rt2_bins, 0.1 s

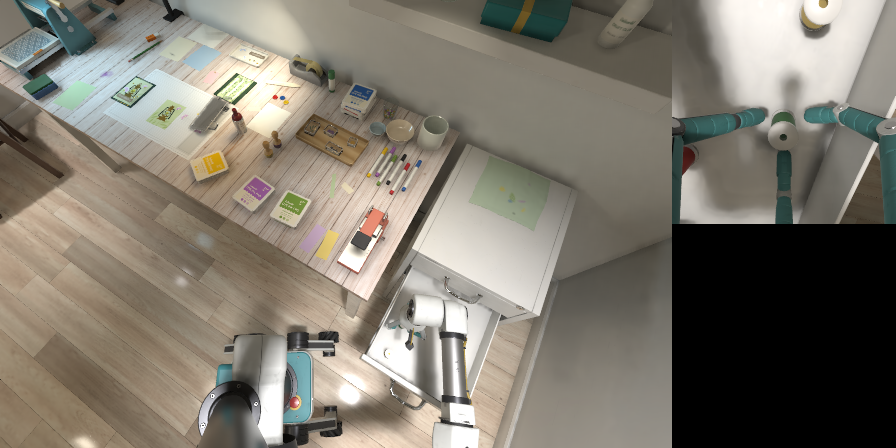R 475 181 31, 0 0 -100, -67 74 0, 44, tips 0 -28 199, 25 15 199, -25 14 199. Base. Camera 245 58 1139, 1 42 -91, 100 -3 -1

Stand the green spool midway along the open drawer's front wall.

0 129 128 128 128 128 128 200 128 131 128 125 126 128 131 126 128 128 128 128
